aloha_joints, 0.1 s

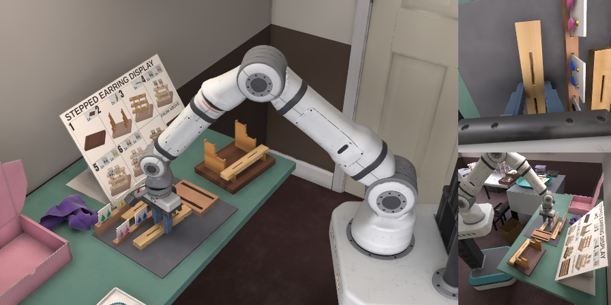R joints 9 44 98 0 38 -60, 615 -89 20, 0 0 -100, 77 -64 0, 29. Torso joints 482. Base. Camera 387 1021 1111, 4 -80 -60, -100 -4 -1
[0.159, 0.771, 1.710, 0.002, 0.664, -1.043, 0.26, 0.482, 0.000, 0.000, 0.000]

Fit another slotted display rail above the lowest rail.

[0.159, 0.762, 1.710, 0.002, 0.672, -1.043, 0.00, 0.482, 0.000, 0.000, 0.000]
